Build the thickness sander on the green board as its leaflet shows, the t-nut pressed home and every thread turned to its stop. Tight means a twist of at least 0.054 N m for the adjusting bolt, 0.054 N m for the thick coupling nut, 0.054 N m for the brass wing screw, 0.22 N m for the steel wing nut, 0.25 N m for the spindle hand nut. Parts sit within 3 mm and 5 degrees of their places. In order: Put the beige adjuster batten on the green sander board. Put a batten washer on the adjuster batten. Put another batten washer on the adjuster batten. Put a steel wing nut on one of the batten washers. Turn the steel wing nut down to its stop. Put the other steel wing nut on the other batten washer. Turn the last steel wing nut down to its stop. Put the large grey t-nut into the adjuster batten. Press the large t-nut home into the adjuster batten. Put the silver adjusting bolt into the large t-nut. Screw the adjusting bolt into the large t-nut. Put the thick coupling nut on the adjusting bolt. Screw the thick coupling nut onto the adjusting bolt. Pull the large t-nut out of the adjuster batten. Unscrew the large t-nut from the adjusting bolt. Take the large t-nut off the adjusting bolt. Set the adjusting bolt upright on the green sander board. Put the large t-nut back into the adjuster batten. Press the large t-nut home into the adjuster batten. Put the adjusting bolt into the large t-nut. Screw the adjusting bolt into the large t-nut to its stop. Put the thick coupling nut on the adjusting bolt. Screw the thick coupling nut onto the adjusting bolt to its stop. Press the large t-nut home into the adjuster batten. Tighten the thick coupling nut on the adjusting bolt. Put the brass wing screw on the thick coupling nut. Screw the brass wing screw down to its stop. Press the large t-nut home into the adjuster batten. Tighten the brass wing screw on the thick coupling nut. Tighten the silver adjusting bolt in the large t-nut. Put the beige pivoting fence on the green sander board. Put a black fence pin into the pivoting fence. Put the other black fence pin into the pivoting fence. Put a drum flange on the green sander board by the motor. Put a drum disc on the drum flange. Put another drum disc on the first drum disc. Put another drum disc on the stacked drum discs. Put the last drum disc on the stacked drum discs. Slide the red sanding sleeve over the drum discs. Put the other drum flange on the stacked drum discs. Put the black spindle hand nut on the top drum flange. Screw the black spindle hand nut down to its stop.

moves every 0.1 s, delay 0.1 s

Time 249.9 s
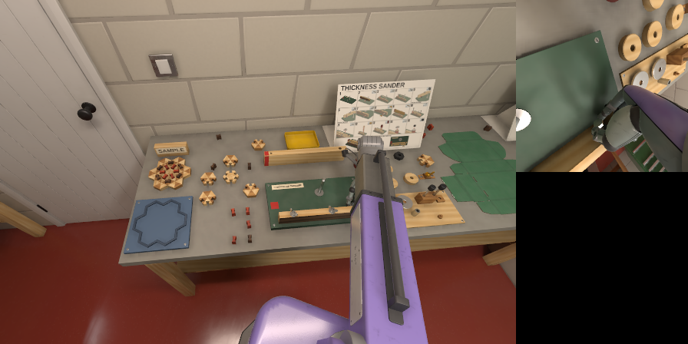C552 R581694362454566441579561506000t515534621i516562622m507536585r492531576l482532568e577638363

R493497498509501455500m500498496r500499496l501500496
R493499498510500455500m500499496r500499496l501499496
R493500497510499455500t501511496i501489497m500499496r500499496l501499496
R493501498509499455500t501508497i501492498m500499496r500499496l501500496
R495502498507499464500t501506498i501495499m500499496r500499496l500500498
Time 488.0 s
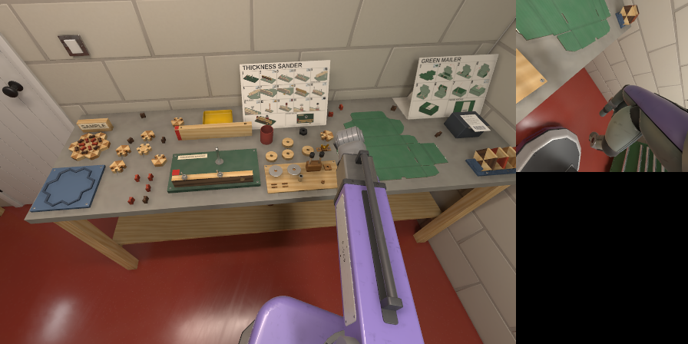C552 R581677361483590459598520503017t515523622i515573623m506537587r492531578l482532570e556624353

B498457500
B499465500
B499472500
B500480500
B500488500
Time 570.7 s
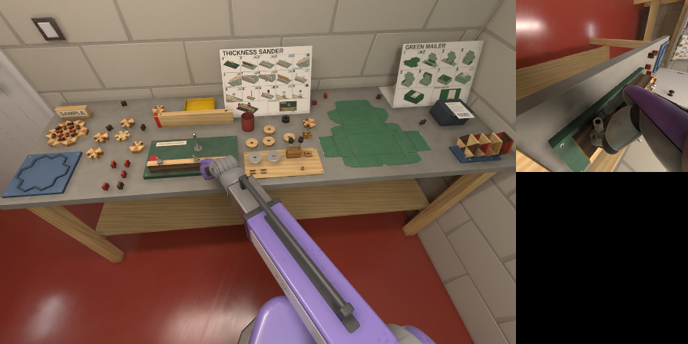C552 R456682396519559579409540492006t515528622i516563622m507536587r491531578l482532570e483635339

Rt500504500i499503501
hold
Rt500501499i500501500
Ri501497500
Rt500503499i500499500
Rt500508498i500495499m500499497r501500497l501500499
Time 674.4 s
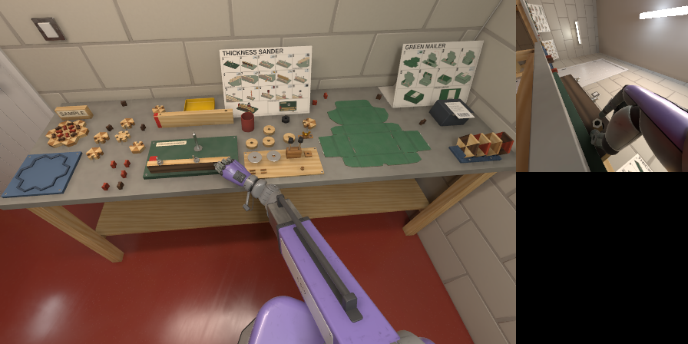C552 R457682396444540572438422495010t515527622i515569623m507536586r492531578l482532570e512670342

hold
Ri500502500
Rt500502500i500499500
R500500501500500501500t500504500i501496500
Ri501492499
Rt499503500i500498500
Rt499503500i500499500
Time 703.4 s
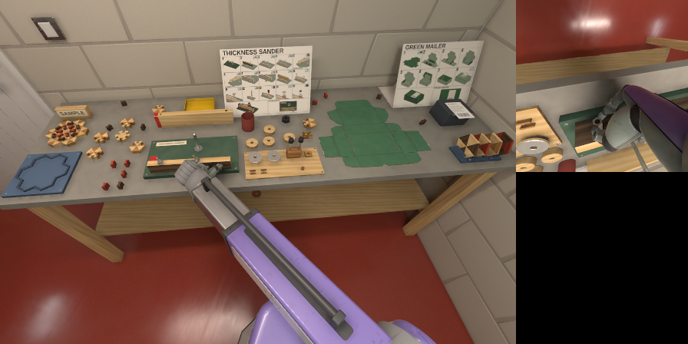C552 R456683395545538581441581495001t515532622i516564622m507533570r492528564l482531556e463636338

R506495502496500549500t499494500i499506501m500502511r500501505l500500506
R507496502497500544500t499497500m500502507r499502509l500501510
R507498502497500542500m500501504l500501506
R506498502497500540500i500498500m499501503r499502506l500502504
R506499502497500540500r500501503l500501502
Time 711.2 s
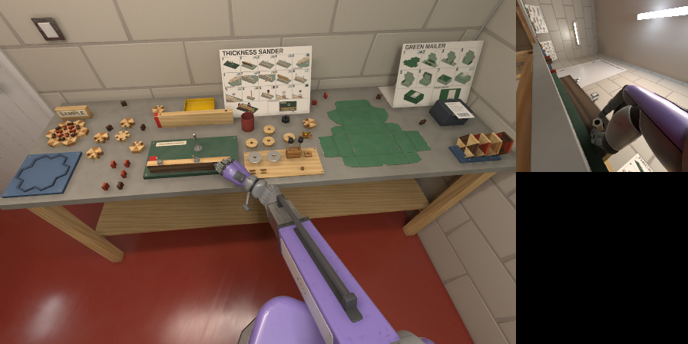C552 R457683396443540572439421495007t515529622i515567623m506536586r491531578l482532570e512671342

Rt499505500
R501499501t499504500
Rt499507498i500499500r500500499
Rt501520491i502485495m501499497r500499496l501499497
Rt503532483i505471488m501498496
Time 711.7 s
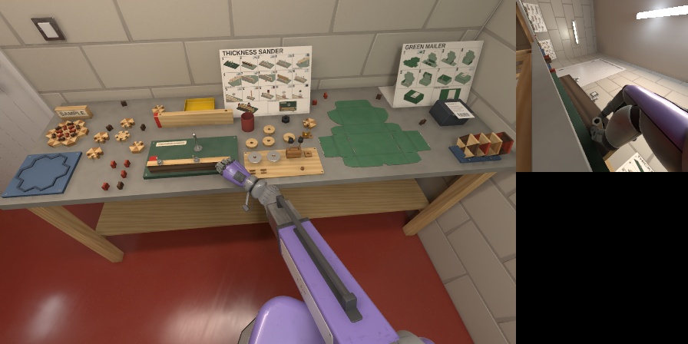C552 R457683396443540572439421496001t517533622i516562622m506536586r491531578l482532570e511671342

Rt503529485m501498496r500499496l502499496
Rt501518492i504479493m500498496r500499496l502500496
R501499498500499499500t500510496i502487496m500498496r500499496l502500496
R501499496m500499496r500499496l501499496
R501498495501500498500i500487496m500499496r500499496l501499496
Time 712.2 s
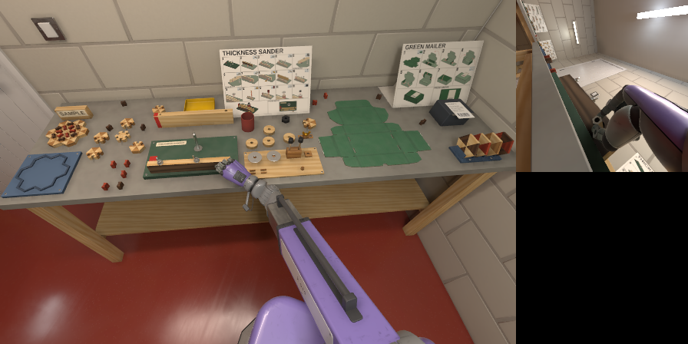C552 R457683396443540572439421495000t516535621i518562622m507533580r492530572l484531563e512671342

R500498494501500494500t502514495i501485496m500499496r500499496l500499496
R498497494502499479500t504518493i502481494m500499496r500499496
R497497495503499464500t505521491i503478492m500499496r500499496l500500498
R497496496504500457500t506524488i504474490m500500497r500500496l500501499
R497496496504500457500t507527486i505471488m500500497l500501499
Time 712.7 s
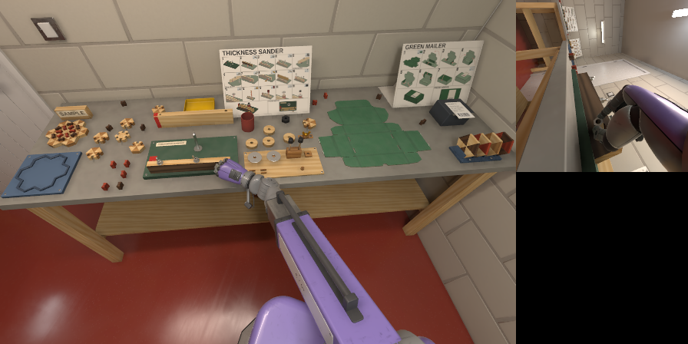C552 R457683394459555573416446493000t514535621i517561622m507531574r492528567l483530558e510661340

R497496496504500458500t507530484i505468486r500500497
R497496496504500460500t508530484m500501498r500500497
R496497496504500462500m500501498
R496498496504500461500
R496499496503500458500
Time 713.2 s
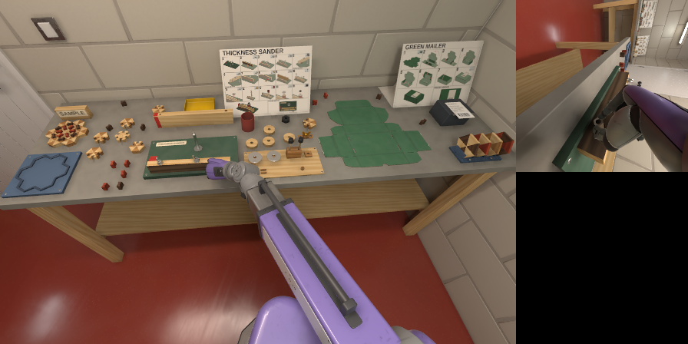C552 R456683394501564577401512491000t514535621i516561622m507532570r492528564l483531557e496641338

R496500496504500455500
R495501497504501452500
R496502497505501451500
R497501497505501455500
R498500496504501466500
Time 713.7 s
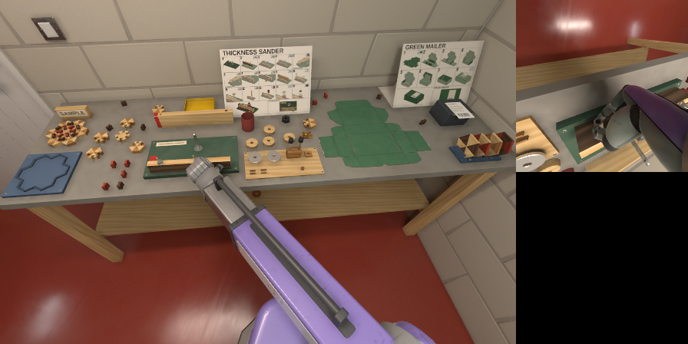C552 R456683394544539581439579494000t515535621i516561622m507533570r492528564l483531557e468635338

R499499497502501481500
hold
hold
hold
hold
R500499498t504519491i503480493
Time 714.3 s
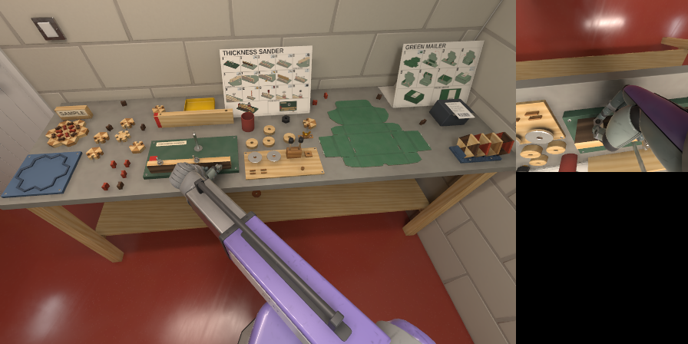C552 R456683394552526581459591497000t515535621i516561622m507533570r492528564l483531557e455639338

R500499499t501503499i501497499r500500499
Rt500499500i500501500r500500499
R501499499500500503500r499500500
R502497500498500520500t500499500i500500501r499500500
R504496500496500538500r500500499
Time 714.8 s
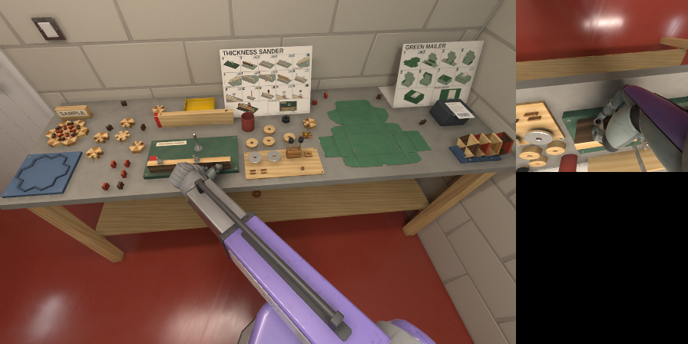C552 R456683394551528581456590496000t515533621i516563622m507533570r492528565l483531557e456639338

R506495500495500550500t501497499i500503500r500500499
R506495501495499552500t500494500i499506500m500502505r500500503l500500502
R506495502496500548500m500501510r499502506l500500509
R507496503497500544500t500497501i499502500m500500510r500502509l500500506
R507498502497500541500m499502509r500501505l500501509
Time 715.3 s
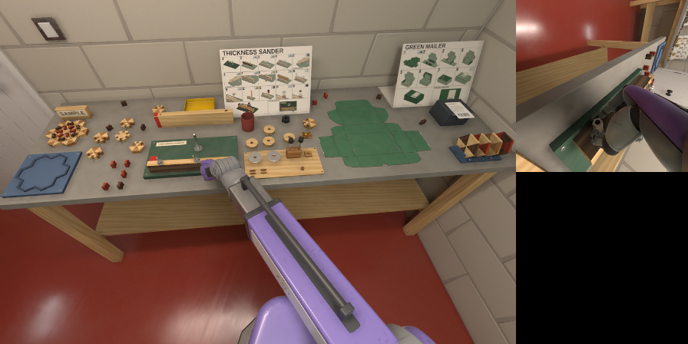C552 R456682395513562577405530492008t515528621i515569623m507534577r492529570l482531562e484635339

R506499502497500540500r500501503
R506500502497500540500m500503504r499501503l500501506
R506501502497500542500m500501503r499501503l500501502
R506501502497500545500r500501503l500501502
R506501502497500545500m500500502l500501502
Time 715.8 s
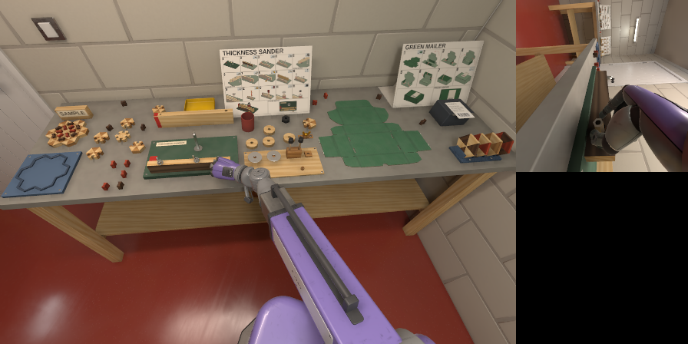C552 R457683395469561573408462492010t515527622i515568623m506536585r491531577l482532569e505650340

R506501502497501542500
R505501501498501531500
R503500501500501516500
hold
hold
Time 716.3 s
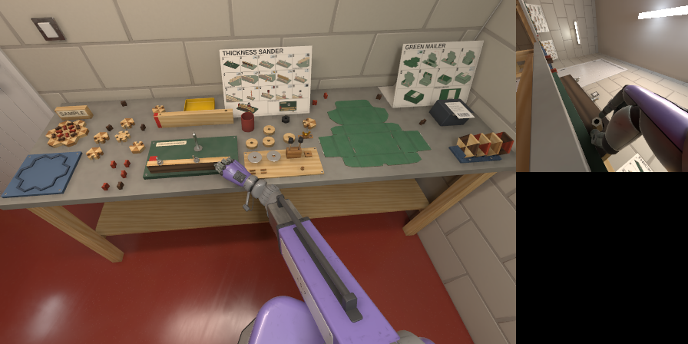C552 R457682396444540572438422495009t515528622i515568623m506536586r492532578l482532570e512671342

hold
R500500501500500501500t500502500i500498500
Rt500506500i501494499
Rt500509500i501491499
Rt499504501i500497500
R501499501t499499500
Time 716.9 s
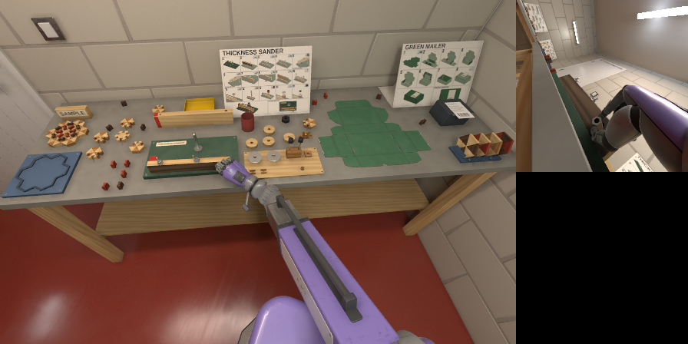C552 R457683396443540572439421495001t516532622i516562622m506536586r492532578l482532570e511671342

Rt500512495i501492498m500500499r500499498l501500499
Rt502525488i504477492m500498496r500499496l501499496
Rt503534481i506468486l502499496
Rt502525488i504476491m500498496r500499496l502499496
Rt501516494i503485496m500498496r500499496l502500496
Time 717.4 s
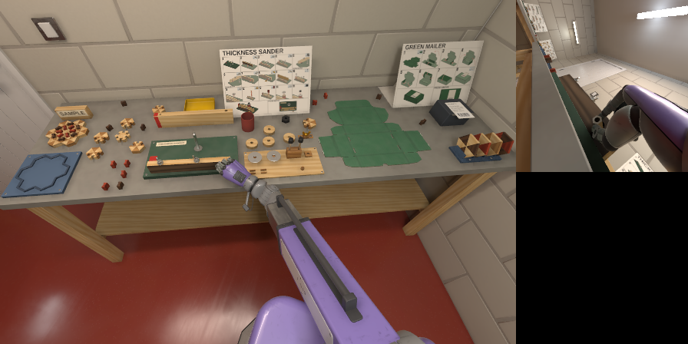C552 R457683396443540572439421495000t517536621i516561622m506534583r492531575l483531567e512671342

R501499498t500511496i500488497m500498496r500499496l501499496
R500499496500499499500t500514494i499483494m500499496r500499496l501499496
R500498495500499498500t501513495i501484495m500499496r500499496l500499496
R500498494501500494500t502511496i502487497m500499496r500499496
R498497494502500479500t504516494i503484495m500499496r500499496l500500498
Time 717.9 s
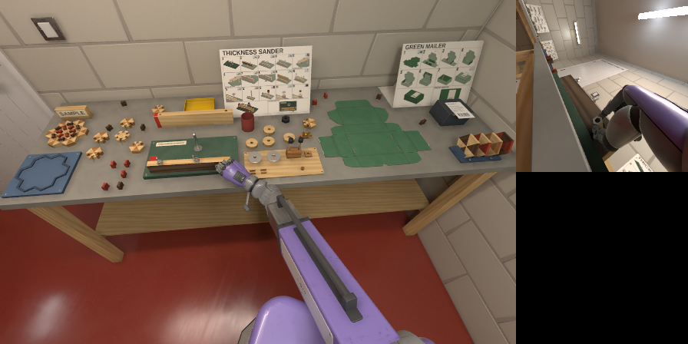C552 R457683395444541572437422495000t515535621i516562622m507532577r492529570l484530560e512671341

R497496495503499464500t505520491i504480493m500499496r500499496l500501498
R497496496504499457500t506523489i504477491r500500496
R497497496504500457500t506527487i504474490m500500497
R497496496504500458500t507529484i504470487r500500497
R497496496504500461500t508530483i506469486m500501498r500500497
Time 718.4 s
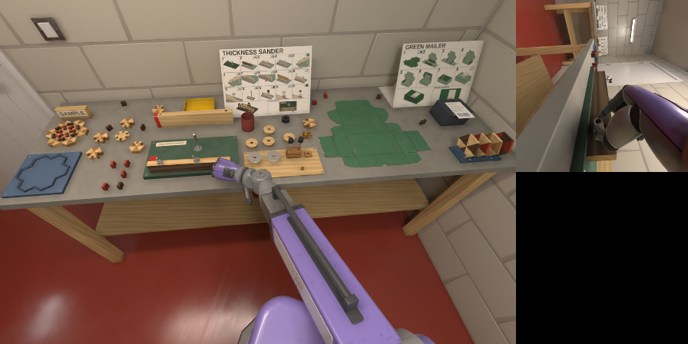C552 R457683394476562574404473492000t514536621i516562622m507531572r492529565l483531557e506651339

R497497497504500462500t508531484i506467486
R496498496503500461500
R496499496503500458500
R496500497504500455500
R496501497505501452500t508532483i506468486l501500500
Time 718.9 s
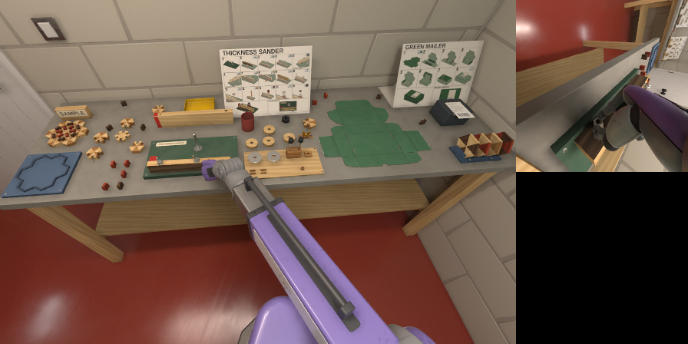C552 R456683394518559578409540491000t515536621i516561622m507532570r492528564l483531557e487636338

R496502497505501451500
R497501497505501455500
R498501497504501465500
R500500497502501481500
hold
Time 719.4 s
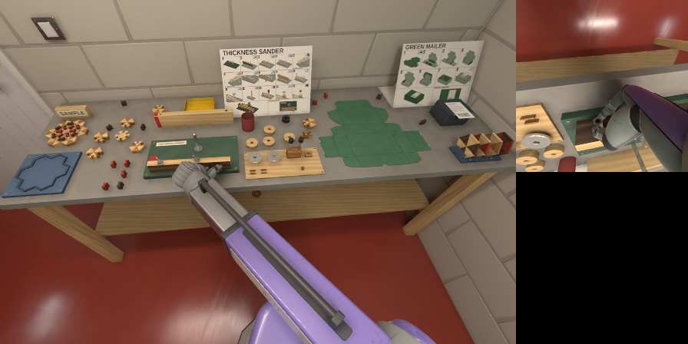C552 R456683394551528582457590496000t516536621i516561622m507532570r492528564l483531556e458638338

R501498497
hold
hold
R500499498t506527486i505472489
R500499499t503512496i502488497r500500499
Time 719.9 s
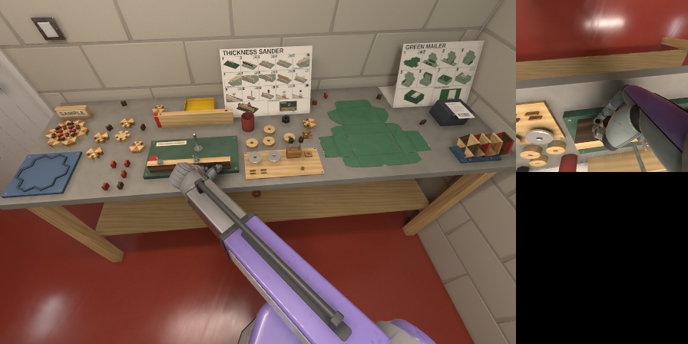C552 R456683394552526581459591496000t516536621i516561622m507532570r492528564l483531556e455639338

Rt500499500i500501500r499500500
R501498499500500503500r499500500
R502497499498500520500r500500499
R504496500496500538500t500500499i499500500r500500499
R506495501495500549500t500499499i499502500
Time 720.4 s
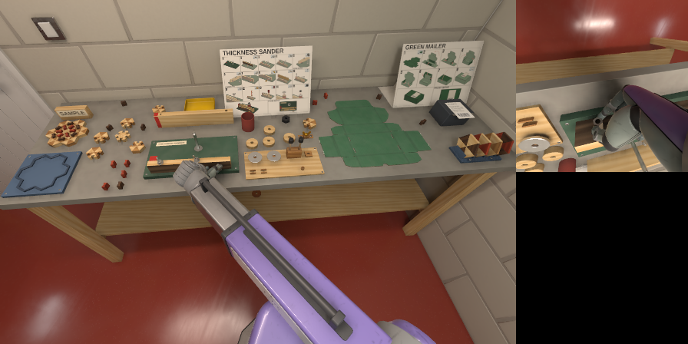C552 R456683394547536581445583495000t515533622i516563622m507532570r492528564l483531556e459637338

R506495502495500552500t500493500i499506501m500500503r500500503l500500502
R506495502496500548500t500493500m500500507r500499505l500499505
R507497502497500544500t501493501i500502500m500502510r499502509l499501507
R507498502497500541500t500498501m500502506r499501506l499501510
R506499502497500540500t500501501m500501503r499501504
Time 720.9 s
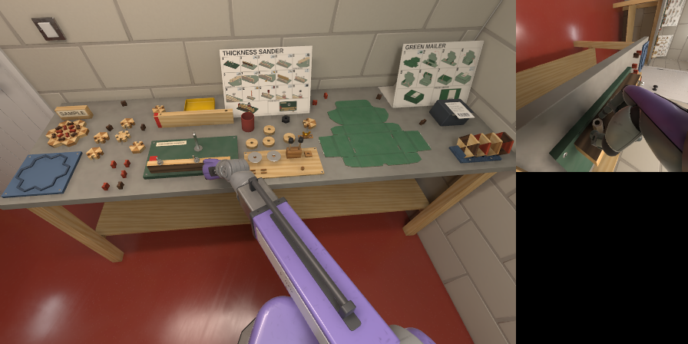C552 R456683395504564577402517491010t515525622i515568623m507533579r492529571l482531562e490637339

R506500502497500539500m500501503r500502505l500501507
R506501502497500542500r500501503l500501504
R506501502497500545500m500501503r500501502
R506500502497501545500m500501503r500501501
R506501502497501542500m500501503
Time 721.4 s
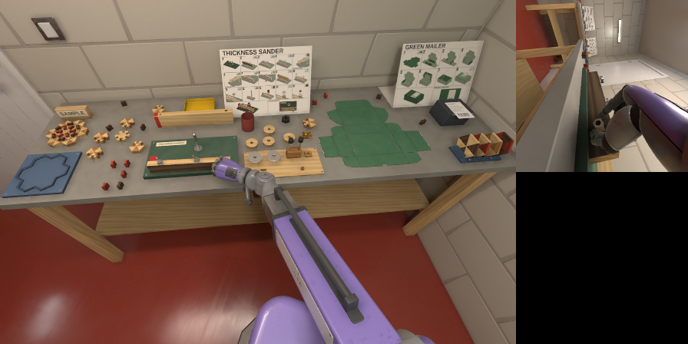C552 R457683395460556572415448493009t515527622i515568623m507535583r492531577l482532570e508655341

R505501502498501531500m499501503
R503501501500500517500m499501503
Rt500499500
hold
hold
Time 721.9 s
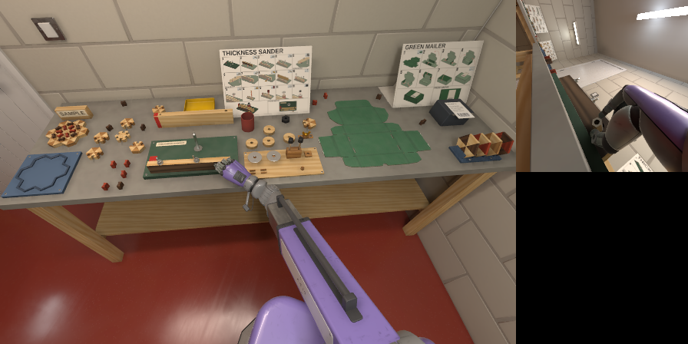C552 R457682395443540572439421495009t515528622i515568623m506536587r492532578l482532570e512671342

R500500501t500503500i500499500
Rt500505500i500496500
R501499502i501493499
R501499501t499504500i501492499
Rt499504500i500499500
Rt498501499i499505500
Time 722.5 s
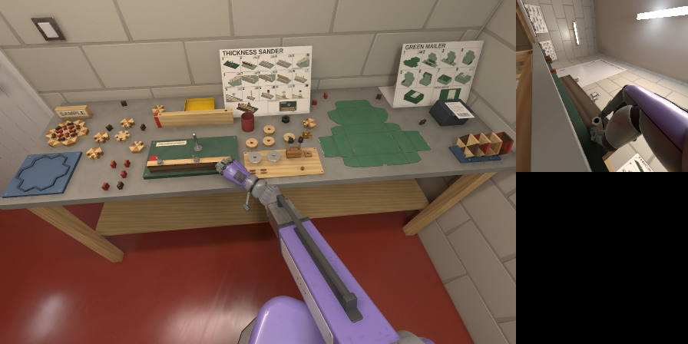C552 R457683396443540572439421495002t517531622i516562622m506536587r492532578l482532570e512671342

Rt500514495i502491498m501499498r500499498l501500499
Rt501526488i504476492m501498496r500499496l501499496
Rt504535481i507464484l502499496
Rt502527488i505472490m500498496r500499496l502500496
R501499498t501518493i503482495m500498496r500499496l502500496
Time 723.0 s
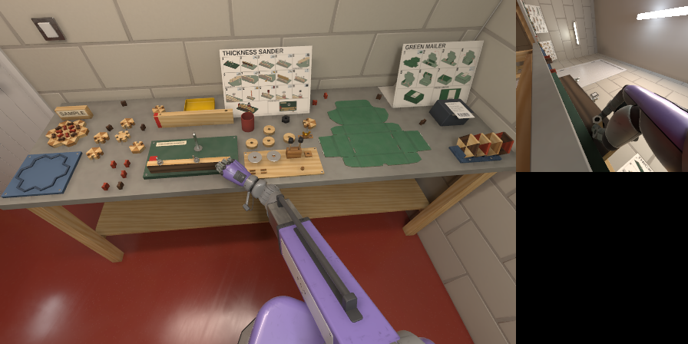C552 R457683396443540572439421495000t517536621i516562622m507534583r492531575l483531566e512671342

R501499496t500514495i502485496m500498496r500499496l501499496
R500499495500500498500t500515494m500499496r500499496l501499496
R500498494501500493500t502518493i503484496m500499496r500499496l500499496
R498497494502500479500t503521491i503481494m500499496r500499496
R497496495503499465500t505524489i504478493m500499496r500499496l500500498
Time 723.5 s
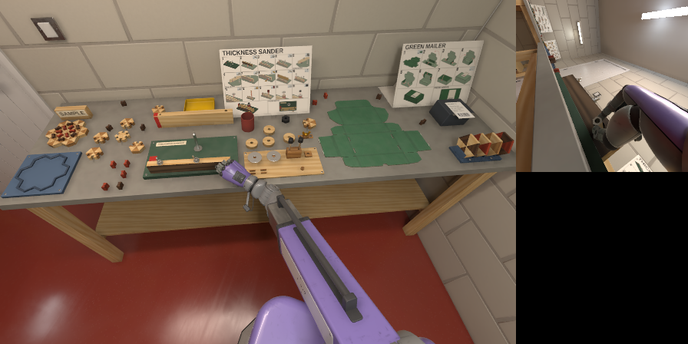C552 R457683395446543572434425495000t514535622i516561622m507532577r492529569l484530560e512670341

R497496496504499457500t506527487i504475491m500500496r500500496l500501498
R497496496504500456500t508530485i505473489r500500496
R496496496504500458500t509531484i503471488m500500497
R496497496504500461500t509530484m500500497r500500497
R497497497504500462500t510534481i507467486m500501498
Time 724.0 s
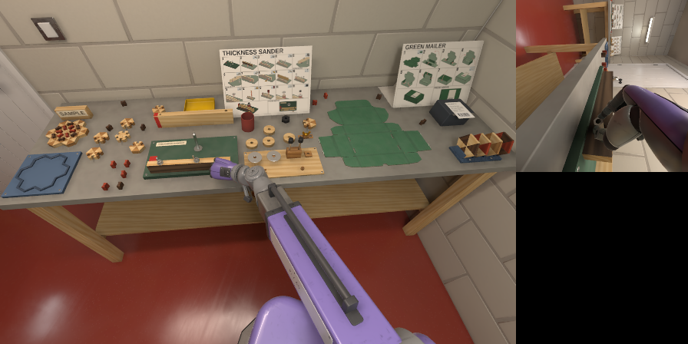C552 R457683394484564575401486491000t513536622i516561622m507532572r492529565l483531557e503647339

R497498496504500460500t509534480m500501498
R496499497504500458500
R496500497504501456500t509531483i506471488
R496501497504501452500t509529485i505473490
R496502497505501451500t508527486i504475491
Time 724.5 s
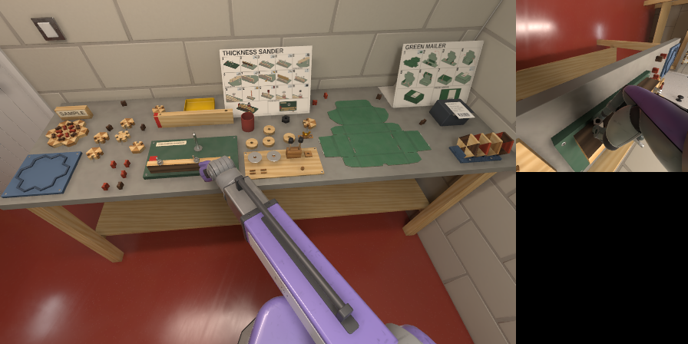C552 R456683394528554579416554492000t514536621i516562622m507533570r492529564l483531557e481635338

R497501497505501455500t507526487i504476492
R499501497504501466500t506525488i503477492
R500500496502501481500t507524488
R500500496500501493500t507523489i499478492
Rt508524488i502477492
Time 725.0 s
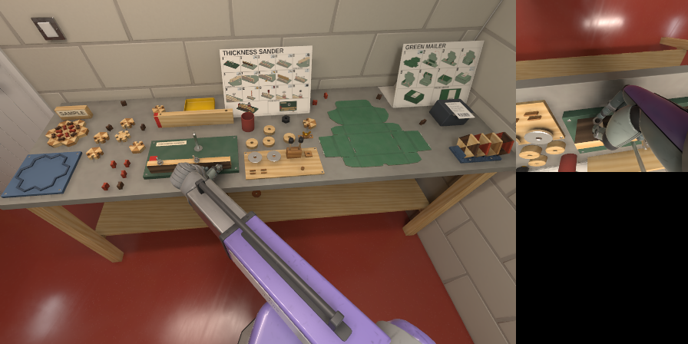C552 R456683394552526582459591497000t515536621i517562622m507533570r492529564l483531557e456638338

Rt508527486i505474491
Rt509531483i506471488
Rt508531483i506470488
Rt508530483i506471488
R501498497t508533481i506469487
